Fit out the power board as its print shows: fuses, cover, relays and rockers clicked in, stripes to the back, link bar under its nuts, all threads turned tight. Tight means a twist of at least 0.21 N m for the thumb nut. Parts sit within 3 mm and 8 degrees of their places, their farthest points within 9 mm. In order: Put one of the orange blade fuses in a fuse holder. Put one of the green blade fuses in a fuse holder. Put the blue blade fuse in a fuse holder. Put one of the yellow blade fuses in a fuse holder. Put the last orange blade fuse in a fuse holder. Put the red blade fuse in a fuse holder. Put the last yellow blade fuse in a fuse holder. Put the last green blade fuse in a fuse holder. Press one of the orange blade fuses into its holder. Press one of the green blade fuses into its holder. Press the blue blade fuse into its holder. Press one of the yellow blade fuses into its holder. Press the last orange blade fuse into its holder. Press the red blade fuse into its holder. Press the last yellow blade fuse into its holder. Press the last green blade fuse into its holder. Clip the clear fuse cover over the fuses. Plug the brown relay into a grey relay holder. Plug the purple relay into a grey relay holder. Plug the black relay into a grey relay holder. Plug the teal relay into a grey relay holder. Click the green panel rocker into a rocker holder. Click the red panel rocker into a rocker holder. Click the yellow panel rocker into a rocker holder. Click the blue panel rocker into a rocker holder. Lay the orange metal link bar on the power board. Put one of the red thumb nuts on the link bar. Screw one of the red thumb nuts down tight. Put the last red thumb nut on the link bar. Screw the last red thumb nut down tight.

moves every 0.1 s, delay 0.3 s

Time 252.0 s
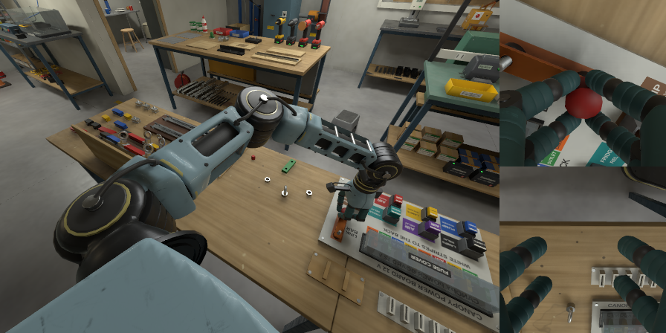C547 R620598205500600500414500551054t518465631i519535631m481535631r481465631e586547136 L576632326501600500525500597003t519509629i519490629m481492630r481509630e503552332 E546546

L499498500500572500500
L499499499500571500500t500495498i500510496m500510496r500489496
L499499499500571499500
L499499499500571499500
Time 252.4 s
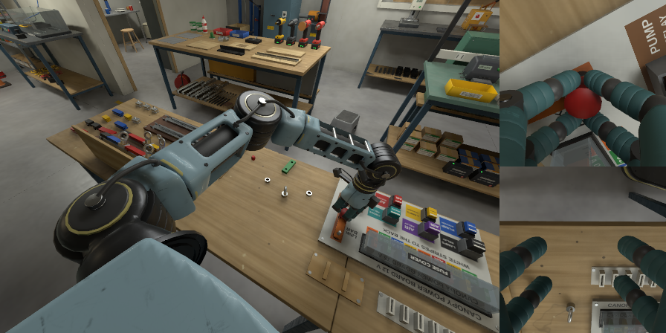C547 R620598205500600500414500551054t518465631i519535631m481535631r481465631e586547136 L576633326501600499591499541001t519508629i519491630m481492630r481508630e502554332 E546546

L499499499500571499500e501502499
L499499499500572499500
L499499499500572500500i500511495m500511495
L499499499500572500500
